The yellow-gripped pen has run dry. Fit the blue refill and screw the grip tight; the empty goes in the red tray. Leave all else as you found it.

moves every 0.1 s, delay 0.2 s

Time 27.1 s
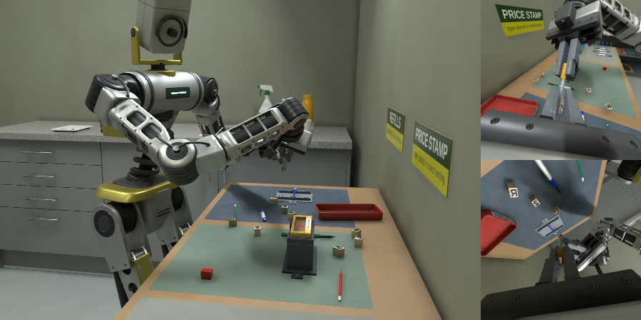C511 R532557558501562579403483515011e468549495 L532561564521527406403521485013e481579667

R500500499498467457500 L500500500
R499499499499467458500
R500500499499466458500
R500500500498466457500
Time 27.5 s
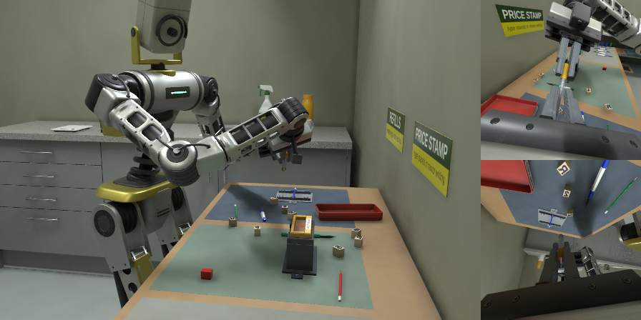C511 R532557558501562579416544467011e468550495 L532561564521527406403520485013e481579667

R500500500498467457500
R499499499499467458500
R500500499499466458500e501504504
R500500499499466457500
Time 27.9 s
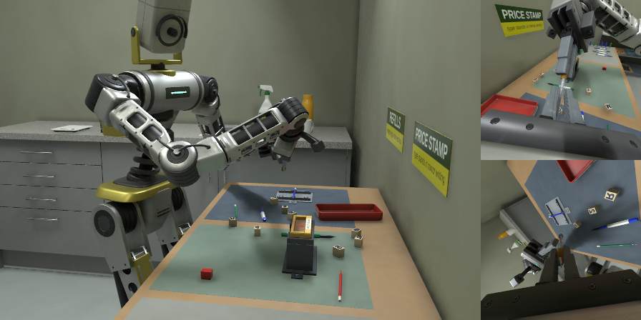C511 R532557558501562579481577440011e468550496 L532561564520527406403521485013e481579667

R500499499498467457500
R499499499498467457500
R500499499499466458500
R500500499499466458500
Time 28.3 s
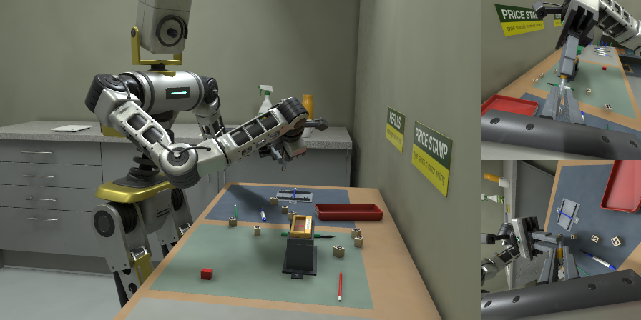C511 R532557558501562579558563449011e468551497 L532561564520527406403521485013e482579667

R500499499498467457500
R499499499498467457500
R500499499499466458500
R500500499499466458500
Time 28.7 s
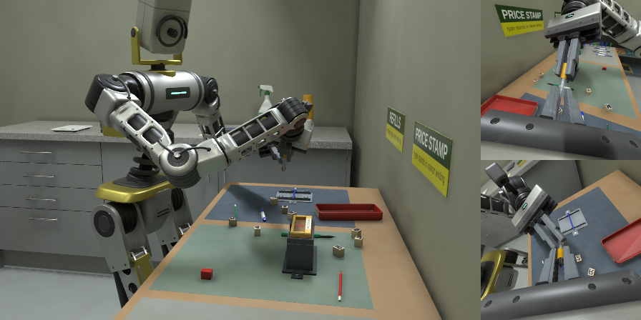C511 R532557558501562579599511490011e468551497 L532561564520527406403521485013e482579667

R500499499498466457500e500502503
R499499498498467457500
R500499498499467458500
R500500498498466458500
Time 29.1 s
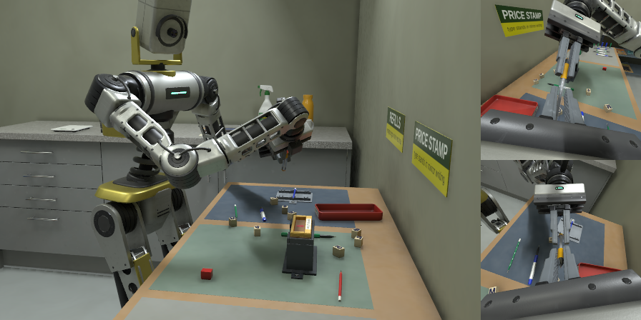C511 R532557558501562579579451537011e468552498 L532561564521526406403521485013e481579667

R500499499498466457500
R500499499498466457500
R500499498498469460500
R500499498499480475500
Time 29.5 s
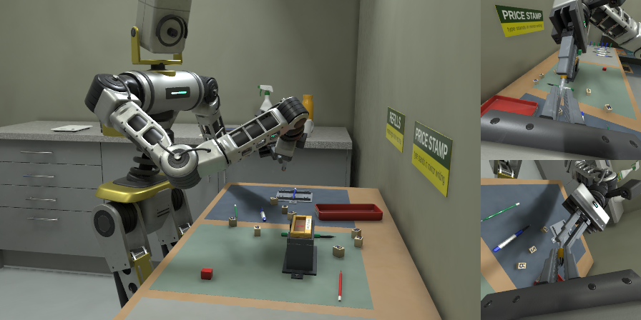C511 R532557558501562579501421562011e468552498 L532561564521526406403521484013e481579667

hold
hold
R500499499
R500499499500503503510
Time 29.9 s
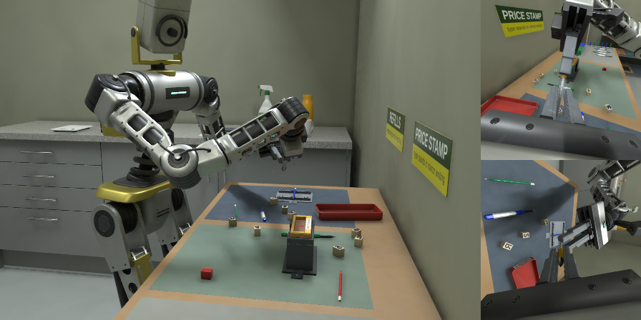C511 R532557558501562579482423561011e468552498 L532561564521526406403521485013e481579667

R500499499500515518500
R500500499501527535500e500501501
R500500500502533543500
R500501501502535544500
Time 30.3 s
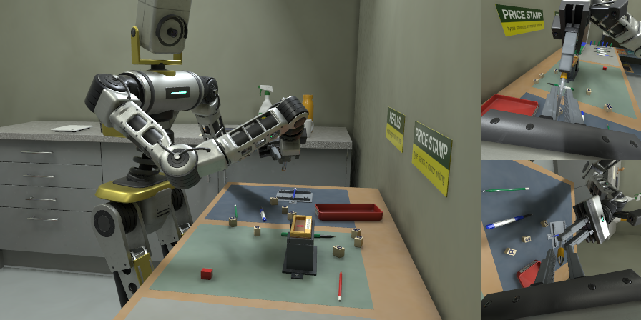C511 R532556557501562579515422561021e468552498 L532561564521527406403521484013e481579667

R500500501501535544500
R500500500502535545500
R500500500502535545500
R500500500502534544500e500501501
